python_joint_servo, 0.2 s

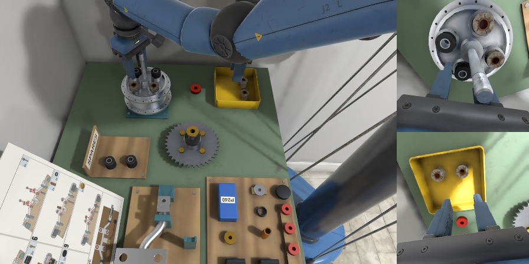R joints -23 -10 116 0 -106 3, 347 -100 111, 0 0 -100, -36 93 0, 38. L joints -21 41 45 0 -87 4, 621 4 118, 0 0 -100, 29 96 0, 38. Torso joints 820. Base. Camera 273 512 676, 16 -54 -83, -94 -33 4
right.servo_j([-0.410, -0.169, 2.026, 0.000, -1.853, 0.045])
right.gripper.move(0.038)
left.servo_j([-0.372, 0.722, 0.790, 0.001, -1.515, 0.074])
left.gripper.move(0.038)
torso.move(0.820)
base.move(0.000, 0.000, 0.000)

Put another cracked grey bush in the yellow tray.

right.servo_j([-0.385, -0.019, 1.922, -0.006, -1.905, -0.121])
left.servo_j([-0.369, 0.710, 0.874, 0.001, -1.587, 0.071])
